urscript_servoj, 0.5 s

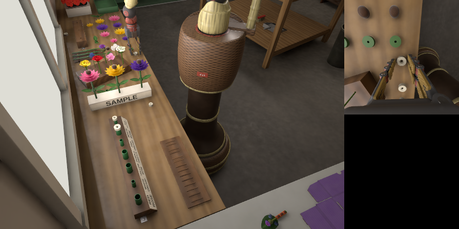R joints 99 34 45 83 0 18 -138, -47 -516 875, 0 1 -100, -64 77 0, 39. Torso joints 419. Base. Camera 1239 148 1772, -65 -20 -73, -30 95 0
servoj([1.7193, 0.5994, 0.7864, 1.4459, -0.0032, 0.3119, -2.4158])
rq_move(179)
set_torso([0.419])
set_base([0.000, 0.000, 0.0000])

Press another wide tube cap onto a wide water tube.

servoj([1.7210, 0.6000, 0.7870, 1.4458, 0.0018, 0.3089, -2.4230])
rq_move(214)
